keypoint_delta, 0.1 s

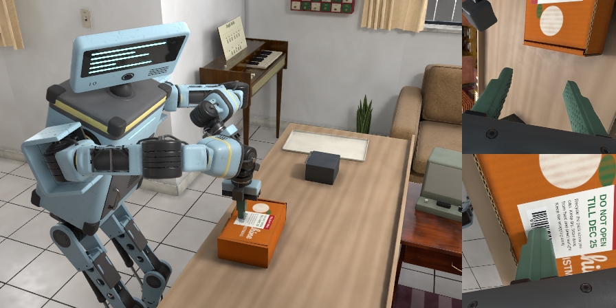R 19 846 1187, 0 100 0, 95 0 -31, 0. L 23 747 1341, 61 70 -38, -61 71 34, 59. Base. Camera 935, -1 47 88, 100 2 0

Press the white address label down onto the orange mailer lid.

R494475488489500504512500496 L500499500500501500500501500 B500500500
